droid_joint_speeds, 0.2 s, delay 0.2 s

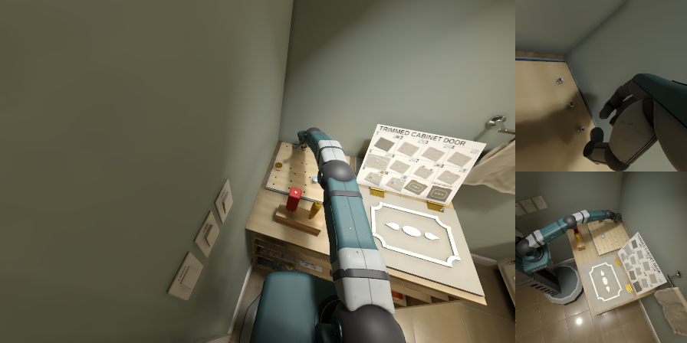R joints -12 80 38 18 -15, 849 177 51, 17 -12 -98, 91 41 10, 8, tips 18 30 106, 18 63 108, 7 43 74. Torso joints 671. Base. Camera 13 194 816, 60 18 -78, 28 -96 0

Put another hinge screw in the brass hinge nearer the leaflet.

[0.00, 0.22, -0.29, 0.07, 0.00, 0.92, 0.000, 0.000, 0.000, 0.000, 0.000, 0.000, 0.000, 0.000, 0.000, 0.000, 0.000, 0.000, 0.00]
